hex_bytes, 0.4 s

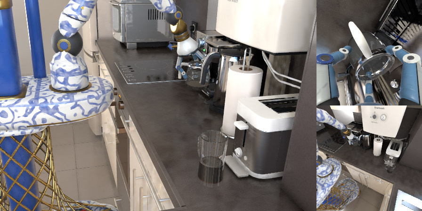R 170 376 1339, 42 90 13, 87 -44 24, 91, tips 0 -54 147, 46 25 147, -47 26 147. Camera 495, 1 38 93, 100 -2 0

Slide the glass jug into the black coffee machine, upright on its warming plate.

80080080080080080077A80080080080080080080D80E800
